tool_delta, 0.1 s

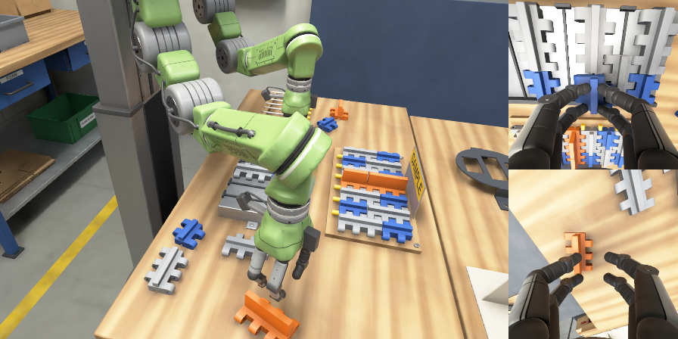R 57 490 384, 0 100 1, 60 -1 80, 32, tips 19 -24 146, 18 24 146, -18 24 147, -18 -24 146. L 117 490 829, 0 100 0, 23 0 97, 7, tips 19 12 146, 18 -11 145, -18 -15 147, -18 13 145. Base. Camera 1434, 2 58 82, 100 -3 0

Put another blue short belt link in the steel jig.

R494469511501500503501t500500500i500500500m500500500r500500500 L500500500500500500493t500491497i500511495m500519491r500487495 B500500500
